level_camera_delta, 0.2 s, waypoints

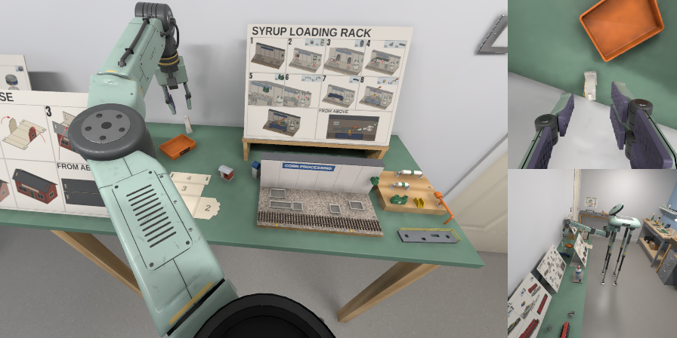R -246 337 648, -5 98 20, -95 1 -30, 40. Base. Head 7 45. Camera 467, 0 70 71, 100 0 0

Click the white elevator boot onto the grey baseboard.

R500525516501495501500 B500500500 E500500
